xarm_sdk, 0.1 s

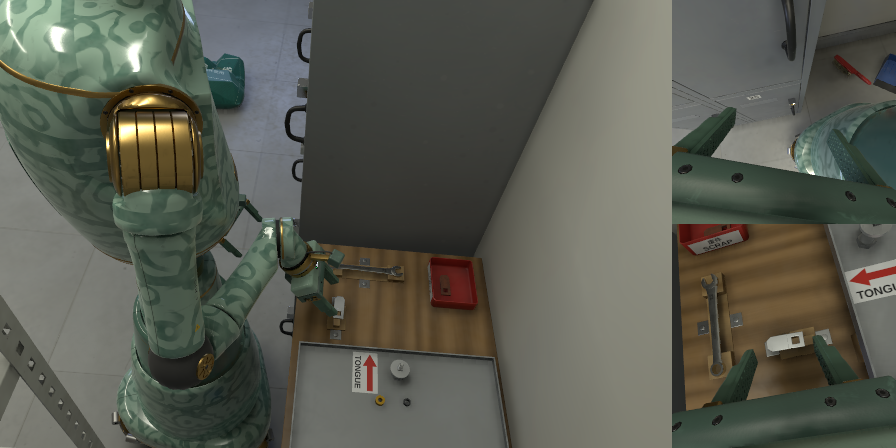R 309 -176 914, 52 -16 -84, -30 -95 -1, 68. L 187 192 688, 54 -22 -81, -62 -76 -21, 110. Base. Camera 69 -761 1888, 23 60 -76, 96 -26 9
right.set_servo_cartesian([308.5, -175.8, 913.6, -179.4, -32.8, -17.7])
right.set_gripper_position(522)
left.set_servo_cartesian([186.9, 192.5, 687.7, -165.7, -32.8, -47.0])
left.set_gripper_position(850)
base.move(0.0, 0.0, 0.0)

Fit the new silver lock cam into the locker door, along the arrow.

right.set_servo_cartesian([310.4, -176.7, 910.8, -179.5, -32.8, -17.9])
left.set_servo_cartesian([187.0, 192.4, 687.8, -165.6, -32.8, -47.0])
base.move(0.1, 0.2, 0.0)
